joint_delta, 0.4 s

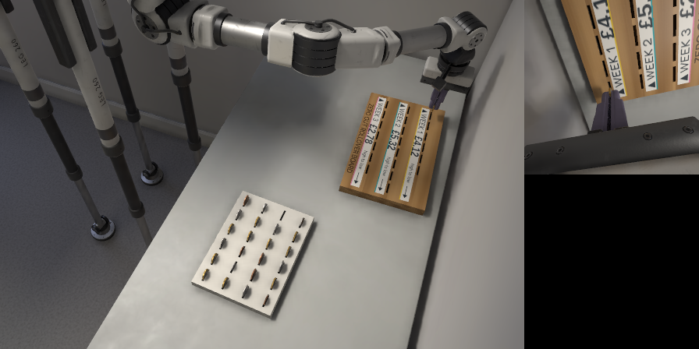R joints 1 97 -105 58 -76 82 135, 827 300 72, -2 -1 -100, -98 -18 2, 2. Torso joints 609. Base. Camera 897 -682 978, -30 51 -81, 86 51 0

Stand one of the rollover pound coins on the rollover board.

R492495498488497496496498 B500500500
